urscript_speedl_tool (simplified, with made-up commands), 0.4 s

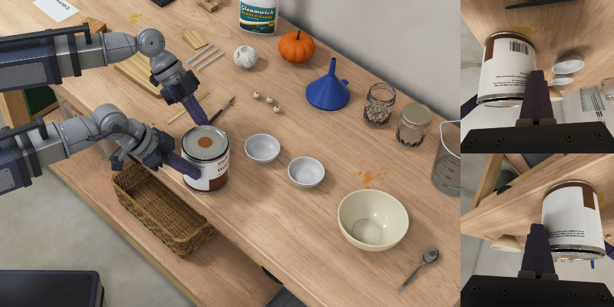R -59 1193 959, 68 73 5, -9 2 100, 0. L -33 1195 1089, 54 74 -41, 62 -1 79, 0. Camera 1283, 1 76 65, 100 -2 0

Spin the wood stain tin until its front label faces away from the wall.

right: speedl(in_tool([0.029, 0.049, -0.026, 0.35, 0.00, 0.38]), a=5)
right: rq_move(255)
left: speedl(in_tool([-0.046, 0.039, 0.043, 0.37, 0.01, 0.41]), a=5)
left: rq_move(254)
